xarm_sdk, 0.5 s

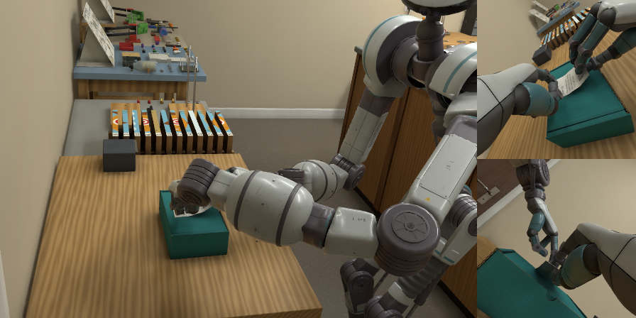R 681 9 913, 84 -6 -54, 54 17 83, 0, tips 22 50 153, 30 68 154, 6 66 154. L 770 84 894, 3 -16 -99, -21 96 -16, 0, tips 44 -96 117, 40 -136 149, 7 -49 81. Base. Camera 950 1169 1610, -25 -87 -43, -97 24 9
right.set_servo_cartesian([680.6, 8.8, 913.4, 123.0, 10.1, 92.4])
right.set_gripper_position(0)
right.move_thumb(21.5, 49.7, 152.7)
right.move_index(29.6, 68.3, 154.2)
right.move_middle(6.1, 65.6, 153.8)
left.set_servo_cartesian([769.9, 84.4, 894.1, -170.7, 0.0, -167.9])
left.set_gripper_position(0)
left.move_thumb(44.5, -95.9, 116.6)
left.move_index(40.4, -135.8, 149.1)
left.move_middle(7.1, -49.4, 80.5)
base.move(0.0, 0.0, 0.0)

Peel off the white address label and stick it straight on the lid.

right.set_servo_cartesian([680.6, 9.3, 914.2, 122.9, 10.1, 92.5])
right.move_thumb(20.8, 53.7, 151.5)
right.move_index(29.6, 66.1, 153.5)
right.move_middle(6.5, 63.8, 153.2)
left.set_servo_cartesian([769.5, 83.8, 876.2, -170.4, 0.1, -167.9])
left.move_thumb(44.4, -95.8, 116.5)
left.move_index(40.4, -134.9, 150.0)
left.move_middle(7.1, -48.8, 80.6)
